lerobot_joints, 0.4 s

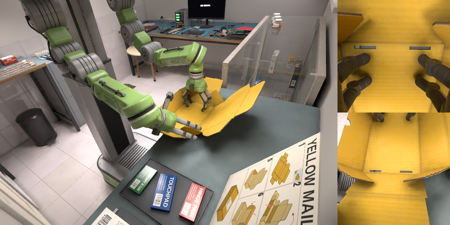R joints 14 27 47 17 92 -137 43, 585 -164 89, -12 66 -74, 99 7 -10, 126, tips 19 -101 127, 18 101 129, -18 101 129, -18 -102 129. L joints -15 19 28 60 50 -135 -116, 568 71 18, 1 0 -100, 100 -2 1, 66, tips 19 41 147, 18 -41 147, -18 -41 146, -18 41 146. Torso joints 736. Base. Camera 895 -583 544, -48 63 -61, 83 54 -10
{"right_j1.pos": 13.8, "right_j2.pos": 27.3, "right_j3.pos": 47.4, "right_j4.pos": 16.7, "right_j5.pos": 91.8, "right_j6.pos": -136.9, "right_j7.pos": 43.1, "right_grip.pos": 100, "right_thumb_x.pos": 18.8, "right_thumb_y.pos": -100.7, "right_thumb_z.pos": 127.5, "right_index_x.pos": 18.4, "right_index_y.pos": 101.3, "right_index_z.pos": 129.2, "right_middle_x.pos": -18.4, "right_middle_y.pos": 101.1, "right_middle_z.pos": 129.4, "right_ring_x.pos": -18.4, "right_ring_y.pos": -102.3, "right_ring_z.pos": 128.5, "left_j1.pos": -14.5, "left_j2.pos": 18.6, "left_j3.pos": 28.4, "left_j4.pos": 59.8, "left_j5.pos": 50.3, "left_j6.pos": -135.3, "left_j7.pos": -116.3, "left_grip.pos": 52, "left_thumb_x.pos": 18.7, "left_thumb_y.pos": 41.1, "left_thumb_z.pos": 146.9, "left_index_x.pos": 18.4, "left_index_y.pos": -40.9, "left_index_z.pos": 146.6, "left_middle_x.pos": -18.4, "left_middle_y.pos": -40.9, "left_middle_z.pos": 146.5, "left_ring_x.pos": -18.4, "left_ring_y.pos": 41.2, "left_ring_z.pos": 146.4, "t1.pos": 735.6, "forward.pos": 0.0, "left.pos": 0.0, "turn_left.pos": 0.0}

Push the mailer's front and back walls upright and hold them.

{"right_j1.pos": 12.5, "right_j2.pos": 37.6, "right_j3.pos": 26.8, "right_j4.pos": 18.5, "right_j5.pos": 82.9, "right_j6.pos": -126.8, "right_j7.pos": 29.3, "right_grip.pos": 100, "right_thumb_x.pos": 18.7, "right_thumb_y.pos": -100.8, "right_thumb_z.pos": 127.6, "right_index_x.pos": 18.4, "right_index_y.pos": 101.9, "right_index_z.pos": 128.3, "right_middle_x.pos": -18.4, "right_middle_y.pos": 101.9, "right_middle_z.pos": 128.2, "right_ring_x.pos": -18.4, "right_ring_y.pos": -101.7, "right_ring_z.pos": 128.4, "left_j1.pos": -14.8, "left_j2.pos": 17.5, "left_j3.pos": 26.4, "left_j4.pos": 61.9, "left_j5.pos": 47.0, "left_j6.pos": -130.9, "left_j7.pos": -118.7, "left_grip.pos": 41, "left_thumb_x.pos": 18.7, "left_thumb_y.pos": 41.3, "left_thumb_z.pos": 146.9, "left_index_x.pos": 18.4, "left_index_y.pos": -31.7, "left_index_z.pos": 146.7, "left_middle_x.pos": -18.4, "left_middle_y.pos": -34.2, "left_middle_z.pos": 147.6, "left_ring_x.pos": -18.4, "left_ring_y.pos": 41.3, "left_ring_z.pos": 146.4, "t1.pos": 734.7, "forward.pos": 0.0, "left.pos": -0.1, "turn_left.pos": 0.0}
